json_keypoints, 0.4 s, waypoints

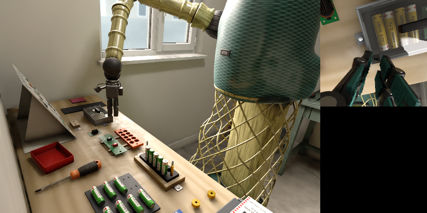R 671 -215 57, 1 0 -100, -31 -95 -1, 17. Base. Camera 872 729 484, -41 -83 -38, -91 42 6
{"arm": {"points": [669.7, -215.2, 177.0, 677.0, -197.2, 57.1, 665.6, -232.8, 56.9]}, "base": [0.0, 0.0, 0.000]}

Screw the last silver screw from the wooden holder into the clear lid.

{"arm": {"points": [669.7, -223.2, 176.6, 666.1, -205.1, 56.5, 676.4, -241.1, 56.6]}}
